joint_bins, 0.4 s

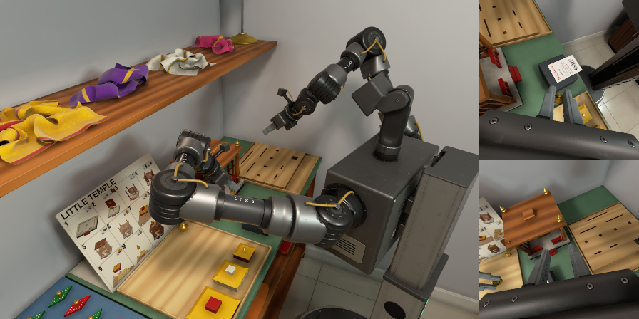R joints 146 7 -110 123 -64 -1 -161, 505 -47 349, 70 8 -71, 11 -99 0, 34. L joints 110 49 -99 109 -58 41 56, 465 188 221, -21 -61 -77, -95 32 0, 16. Torso joints 641. Base. Camera -200 847 884, 60 -62 -51, -72 -69 0

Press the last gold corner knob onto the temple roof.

128 128 128 128 128 128 128 79 133 119 135 110 136 106 179 0 128 128 128 128
